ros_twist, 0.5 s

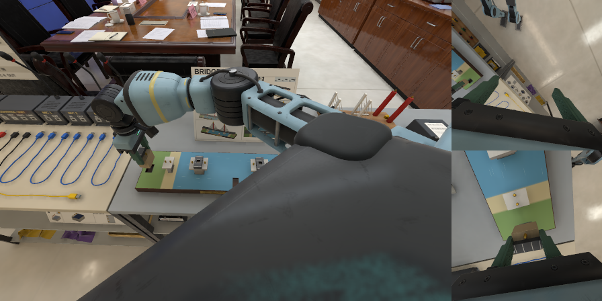R 586 -48 917, -1 0 -100, -75 66 1, 50. L 358 304 1181, 0 0 -100, 0 100 0, 110. Base. Head -38 51. Camera 126 -46 1390, 50 -39 -78, -61 -79 0

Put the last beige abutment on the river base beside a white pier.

right_twist: {linear: {x: 0.011, y: 0.014, z: -0.034}, angular: {x: -0.01, y: 0.01, z: 0.06}}
right_gripper: {position: 0.040}
left_twist: {linear: {x: 0.000, y: 0.000, z: 0.000}, angular: {x: 0.00, y: 0.00, z: 0.00}}
left_gripper: {position: 0.110}
cmd_vel: {linear: {x: 0.000, y: 0.000}, angular: {z: 0.000}}
head: {pan: 0.00, tilt: 0.00}
